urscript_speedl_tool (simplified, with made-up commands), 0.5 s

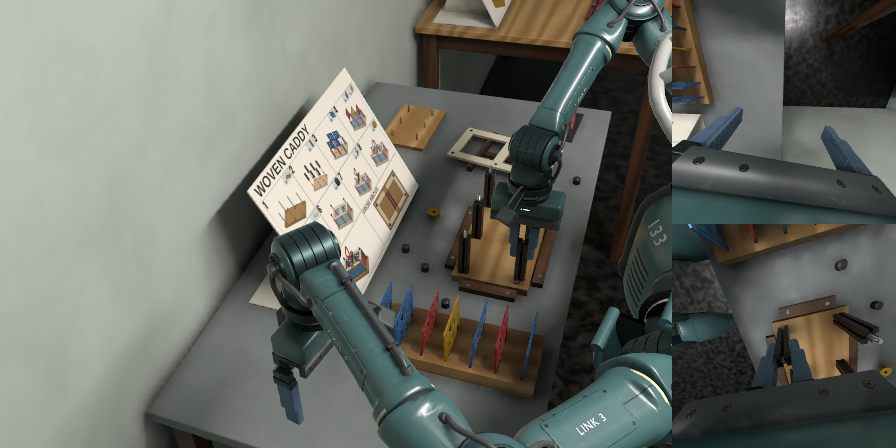R 256 863 950, 0 100 0, -93 0 37, 18. L -73 739 594, 0 100 0, -55 0 -84, 110. Base. Camera 954, -5 63 77, 100 8 0

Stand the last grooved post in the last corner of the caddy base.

right: speedl(in_tool([0.000, 0.000, 0.026, 0.00, 0.00, 0.00]), a=5)
right: rq_move(255)
left: speedl(in_tool([0.000, 0.000, 0.000, 0.00, 0.00, 0.00]), a=5)
left: rq_move(0)
set_base([0.000, 0.000, 0.000])
